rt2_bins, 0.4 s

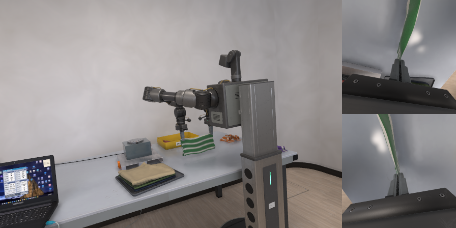R 382 9 163, 0 0 -100, 100 2 0, 3. L 378 272 164, -1 0 -100, -100 -2 1, 3. Base. Camera -990 899 545, 92 -37 -12, -38 -92 -11

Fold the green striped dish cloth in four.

0 162 128 128 128 128 153 245 137 126 127 128 128 152 246 128 128 128
